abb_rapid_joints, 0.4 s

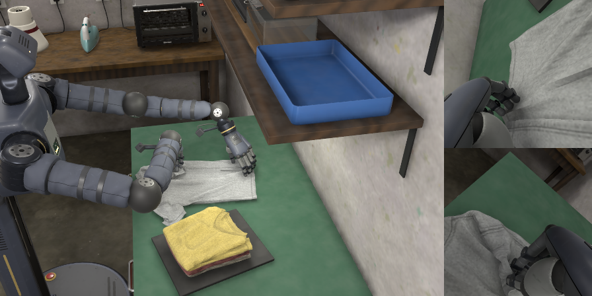R joints 77 22 -91 95 86 -49 -15, 474 67 835, 0 0 -100, 8 100 0, 0, tips 15 37 125, 21 50 125, 3 51 126, -13 47 122, -28 49 110. L joints 70 5 -54 31 75 -59 -60, 735 52 817, 17 8 -98, -34 94 2, 72, tips 15 -3 124, 21 -92 125, 4 -88 125, -12 -84 121, -27 -86 109. Torso joints 633. Base. Camera 387 -1309 1856, 17 81 -56, 98 -22 -2
T_ROB_R: MoveAbsJ [76.6,21.8,-90.9,94.9,86.0,-49.3,-15.4], vmax, fine, tool0;
T_ROB_R: g_MoveTo 0.0;
T_ROB_R: Set_thumb [14.8,37.1,125.4];
T_ROB_R: Set_index [20.7,49.8,125.3];
T_ROB_R: Set_middle [3.4,50.6,126.1];
T_ROB_R: Set_ring [-12.6,47.0,121.9];
T_ROB_R: Set_little [-27.6,48.6,109.6];
T_ROB_L: MoveAbsJ [69.9,4.5,-54.3,31.3,75.2,-59.1,-60.2], vmax, fine, tool0;
T_ROB_L: g_MoveTo 71.9;
T_ROB_L: Set_thumb [14.7,-3.3,124.1];
T_ROB_L: Set_index [20.6,-92.0,124.9];
T_ROB_L: Set_middle [4.4,-88.4,125.2];
T_ROB_L: Set_ring [-12.2,-84.0,121.3];
T_ROB_L: Set_little [-27.3,-85.6,108.8];
Set_torso [633.0];
Set_base [0.0,0.0,0.0];

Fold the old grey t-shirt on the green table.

T_ROB_R: MoveAbsJ [76.8,24.4,-90.3,97.3,86.6,-49.9,-15.7], vmax, fine, tool0;
T_ROB_R: Set_thumb [17.3,59.3,117.0];
T_ROB_R: Set_index [19.6,37.8,120.4];
T_ROB_R: Set_middle [4.2,44.4,122.9];
T_ROB_R: Set_ring [-12.6,47.8,121.9];
T_ROB_R: Set_little [-27.5,48.6,109.6];
T_ROB_L: MoveAbsJ [70.0,4.3,-54.3,30.9,75.1,-59.1,-60.3], vmax, fine, tool0;
T_ROB_L: g_MoveTo 67.9;
T_ROB_L: Set_thumb [14.7,-5.7,124.0];
T_ROB_L: Set_index [20.5,-88.6,124.8];
T_ROB_L: Set_middle [4.4,-87.5,125.1];
T_ROB_L: Set_ring [-12.2,-83.0,121.3];
T_ROB_L: Set_little [-27.3,-84.6,108.8];
